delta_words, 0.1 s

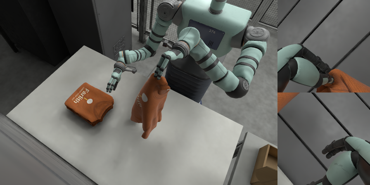R -125 827 537, -32 64 -70, -18 -76 -62, 67, tips 13 -1 104, 18 79 105, 3 79 106. L 75 518 398, -48 58 -66, 34 82 47, 0, tips 12 -30 105, 18 -42 105, 3 -44 107. Base. Camera 1028, 2 85 53, 100 -2 0

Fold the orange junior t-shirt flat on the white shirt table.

R right 3 down 1 near 2 tipnear 4 cw 4 tipright 4 open 1t500500500i500499500m500500500 L left 3 up 3 near 2 ccw 2t507459474i497527483m502516490 B500500500
